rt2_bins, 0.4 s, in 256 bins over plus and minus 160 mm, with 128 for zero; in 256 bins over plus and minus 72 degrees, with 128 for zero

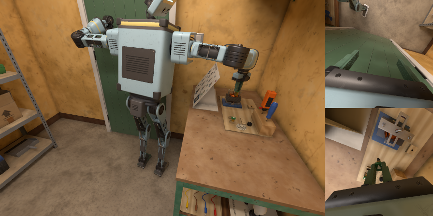R 162 -609 178, 0 0 -100, 74 -67 0, 17. L 191 515 368, 1 0 -100, -26 96 0, 110. Base. Camera -931 -560 602, 77 37 -52, 45 -90 1

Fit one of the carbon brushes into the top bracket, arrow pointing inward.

0 181 131 143 128 128 74 255 128 128 128 128 128 128 0 128 128 128
